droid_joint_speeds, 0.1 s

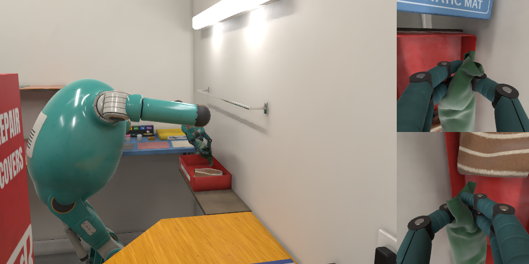R joints 98 39 -73 101 -129 92 99, 565 -48 842, 48 -13 -87, -83 24 -50, 0, tips 0 -8 146, 12 4 146, -12 5 147. L joints 78 50 -49 101 -128 78 45, 615 125 840, 47 -14 -87, 84 -24 49, 0, tips 0 8 146, 12 -6 147, -12 -7 147. Torso joints 411. Base. Camera -319 -1669 1276, 45 87 -18, 89 -46 0

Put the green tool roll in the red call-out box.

[-0.04, -0.03, -0.03, -0.02, -0.05, -0.03, 0.02, 1.00, 0.000, 0.000, 0.000, 0.000, 0.000, 0.000, 0.000, 0.000, 0.000, -0.02, -0.02, -0.02, -0.05, -0.03, -0.05, -0.02, 1.00, 0.000, 0.000, 0.000, 0.000, 0.000, 0.000, 0.000, 0.000, 0.000, 0.000, 0.000, 0.000, 0.00]
